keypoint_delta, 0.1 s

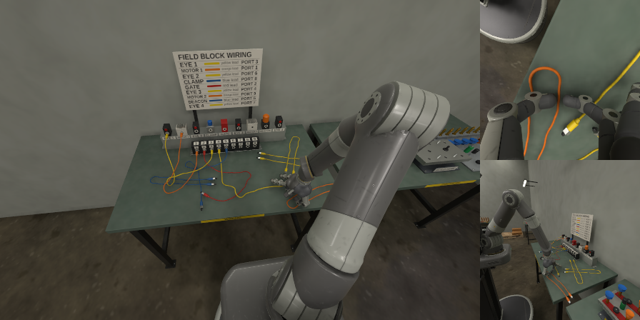R 266 810 500, -2 99 12, -56 -11 82, 10, tips 0 -19 158, 30 125 157, 0 15 160, -30 122 160. Base. Head -8 47. Camera 815, 0 73 68, 100 0 0

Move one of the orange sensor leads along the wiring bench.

R500502500494499509503501496t500504500i500500500m500495500r500503497 B500500500
